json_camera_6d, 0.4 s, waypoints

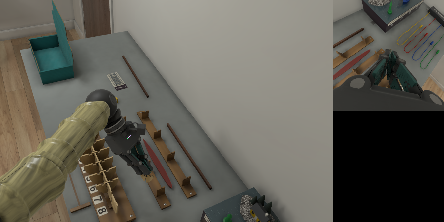R -71 171 929, 46 81 35, -51 57 -65, 3. Camera 948, 8 -72 -69
{"arm": {"position": [-0.071, 0.171, 0.929], "rotation": [0.725, -0.121, -0.678, -0.508, 0.570, -0.645], "gripper": 0.003}}

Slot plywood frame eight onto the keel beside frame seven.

{"arm": {"position": [-0.116, 0.182, 0.913], "rotation": [0.832, -0.353, -0.427, -0.079, 0.686, -0.723], "gripper": 0.000}}
